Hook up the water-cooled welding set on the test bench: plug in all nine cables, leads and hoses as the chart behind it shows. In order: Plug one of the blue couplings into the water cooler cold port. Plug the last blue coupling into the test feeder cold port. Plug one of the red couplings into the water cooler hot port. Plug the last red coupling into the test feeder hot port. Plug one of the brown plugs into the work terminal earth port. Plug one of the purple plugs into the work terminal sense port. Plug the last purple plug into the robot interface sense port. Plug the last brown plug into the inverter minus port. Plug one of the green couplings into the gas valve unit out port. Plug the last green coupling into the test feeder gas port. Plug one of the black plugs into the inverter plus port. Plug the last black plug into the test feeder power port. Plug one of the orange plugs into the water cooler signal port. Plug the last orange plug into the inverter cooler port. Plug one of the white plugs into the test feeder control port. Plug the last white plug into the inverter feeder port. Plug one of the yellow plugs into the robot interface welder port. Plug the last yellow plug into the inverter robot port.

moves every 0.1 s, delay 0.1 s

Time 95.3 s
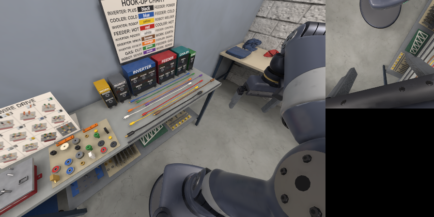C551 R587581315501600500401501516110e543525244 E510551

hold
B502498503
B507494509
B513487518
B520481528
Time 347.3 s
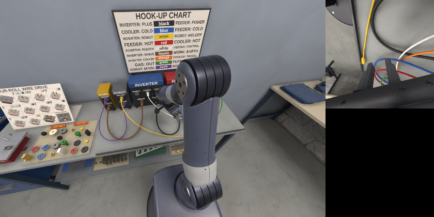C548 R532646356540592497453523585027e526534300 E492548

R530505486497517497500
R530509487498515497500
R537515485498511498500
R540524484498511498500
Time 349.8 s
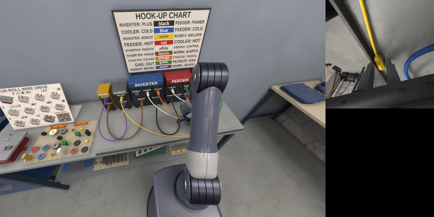C548 R565675344540587472490534593027e541548323 E492548

R500501499500500500487
hold
hold
hold
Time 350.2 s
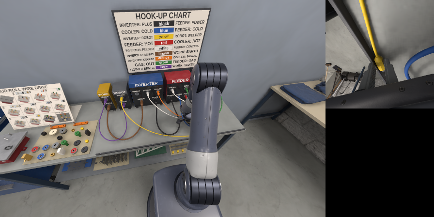C548 R565675344541587472490535593018e541548323 E492548

hold
hold
R500501502504500500500
R500501505508500501500
R500501507512500501500
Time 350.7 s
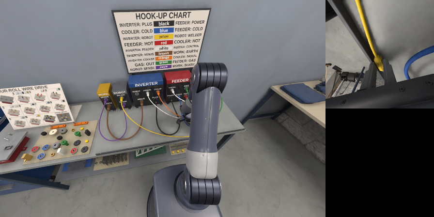C548 R565675344541587473490533594017e541548323 E492548

R500501508516500501500
R500501507518500502500
R500501506518500502500
R500502504514500502500
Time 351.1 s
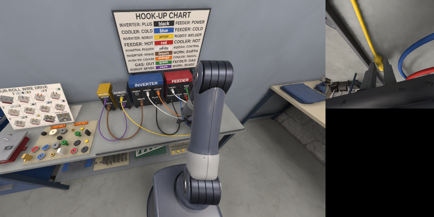C548 R565675347539592492490513599017e541544318 E492548

R499502502
hold
hold
R500502500501500500508
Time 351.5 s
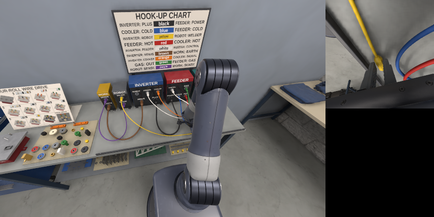C548 R565675348538593503490501599017e542542316 E492548

hold
R500501500
hold
R500501500
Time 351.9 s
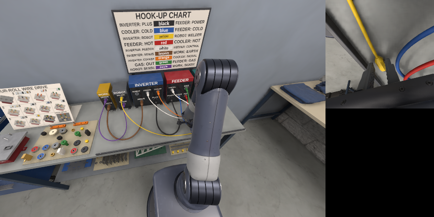C548 R565675348538593504490500599025e542542316 E492548

R500504500
R501505500
hold
R500501499
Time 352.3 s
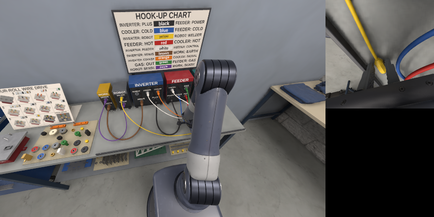C548 R565677348538593504490500599025e542543317 E492548

hold
R500500500500500500475
hold
hold
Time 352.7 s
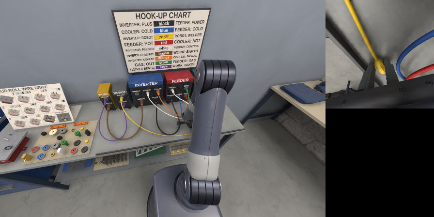C548 R565677348538593504490500599019e542544317 E492548

hold
hold
hold
R498483500
R494468502500498500500
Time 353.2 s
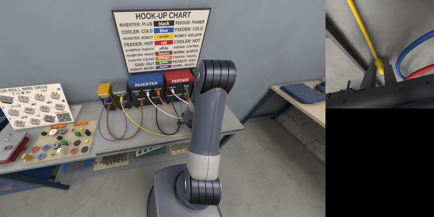C548 R565676348538593504490500599018e542544317 E492548

R490470504500492500500
R487479506500487500500
R483480508500483500500
R479478510500482500500
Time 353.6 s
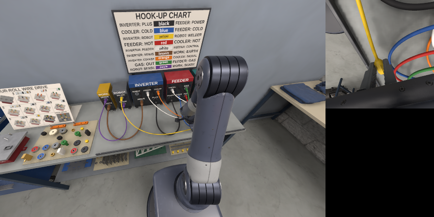C548 R560664350537592509476500597018e539536306 E492548

R475476511500482501500
R472476512500481501500
R469476512500481500500
R467477512500481500500
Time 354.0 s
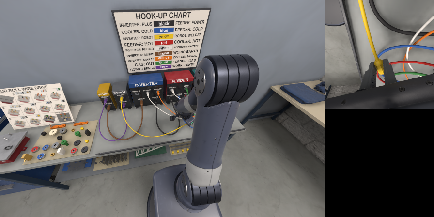C548 R548654355533593519449500586018e536532296 E492548

R466480512500482501500
R466482512500482501500
R464482512500481500500
R462482513500481500500
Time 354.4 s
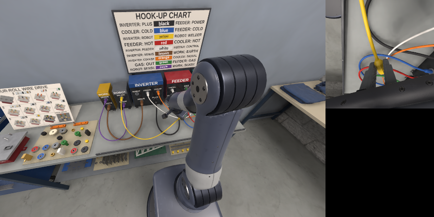C548 R533645360526593527427500569018e533530289 E492548

R460483514500481501500
R459484514500482501500
R459485514500482501500
R459488514500481501500
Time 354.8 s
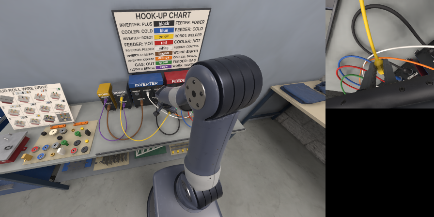C548 R515638366518593534411500546018e530529287 E492548

R456490516500481501500
R452493517500483500500
R449497519500484500500
R448500520501484501500
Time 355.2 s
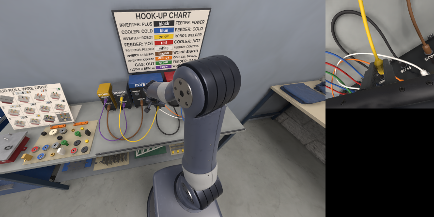C548 R495634373509593537402501521018e525531291 E492548

R449503521501483501500
R451505521500482501500
R454506523500484501500
R458507526500487501500
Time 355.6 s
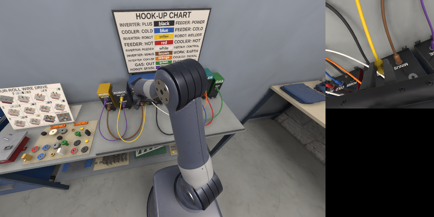C548 R473636383499593537400501495018e515537300 E492548

R464511533500491501500
R470514538500494501500
R480511535501497501500
R489505528
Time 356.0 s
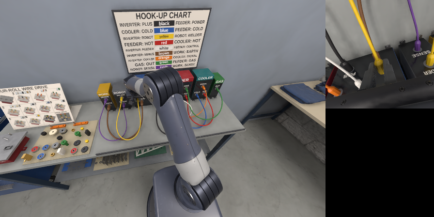C548 R457641397494593536402500483018e506548312 E492548

R497500515
R501499504500500500500
hold
R501499499
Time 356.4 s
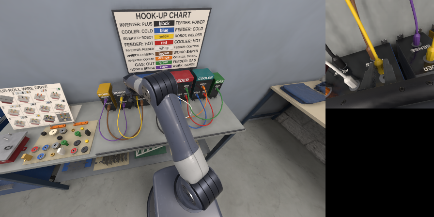C548 R455642403493593537402500482018e503553317 E492548

hold
hold
hold
hold
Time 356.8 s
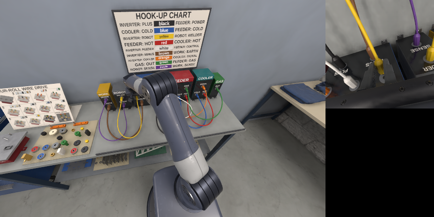C548 R455642403493593537402500482018e503553317 E492548

hold
hold
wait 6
R501498503
R501498508
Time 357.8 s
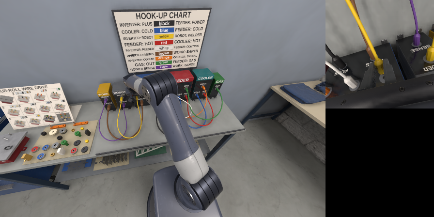C548 R455642403493593537402500482018e503553317 E492548

R500499509
R499499508
R499499508
R500499509
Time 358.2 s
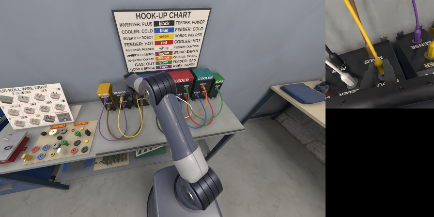C548 R455641407493593537402500482018e502556320 E492548

R500499509
R500500510
R499500512
R499500512
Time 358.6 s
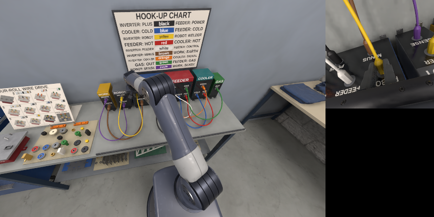C548 R454641410494593536402500482018e501559323 E492548

hold
hold
R500500503
R500500498
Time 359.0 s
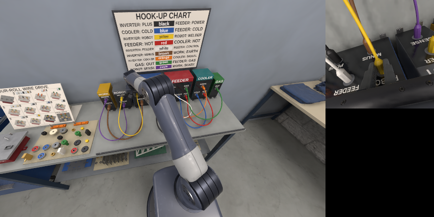C548 R454641411494593535402500482018e501560324 E492548

R501499497
R501499498
R501499498
hold
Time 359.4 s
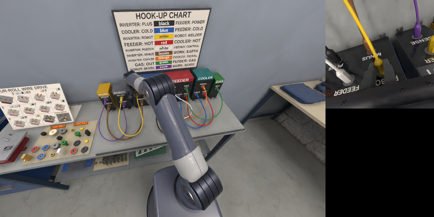C548 R454641410493593537402500482018e501558322 E492548

R501499498500500500510
R501499498500500500509
hold
hold
R502496497
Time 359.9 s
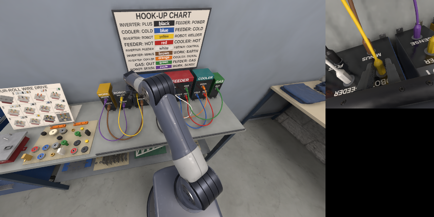C548 R454641409493593537402500482027e501558321 E492548

R507482487
R515467475500500500506
R528469472500502500500
R540482476500504500507
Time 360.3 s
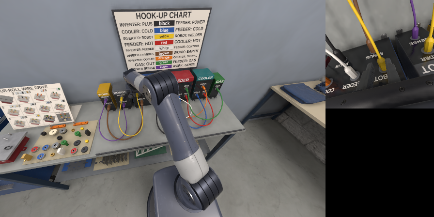C548 R457634404493593537402500482027e505551316 E492548

R549490479500506500500
R552491479500506500500
R551492479500505500500
R551493478499505500505
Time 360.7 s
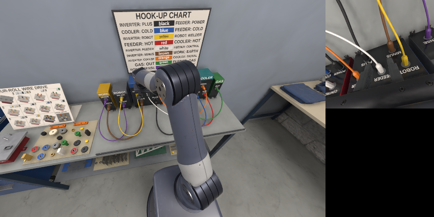C548 R476629395496592538401500489034e516539305 E492548

R551493479499505500500
R552492479500505500500
R552492479500505500500
R551493479500505499504
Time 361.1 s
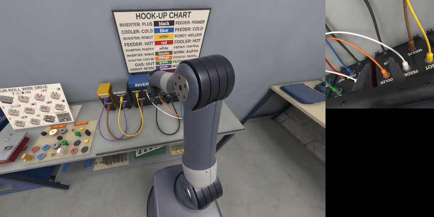C548 R498626386498592538400499497039e527532294 E492548

R551493479500506499500
R551493479499506500500
R551493480499505500500
R551493480500505499505
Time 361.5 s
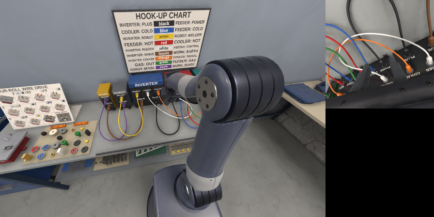C548 R520623377501592538400499505043e535528283 E492548

R551493479500505499500
R550493480500505500500
R551493480500505500500
R548494481500505499500
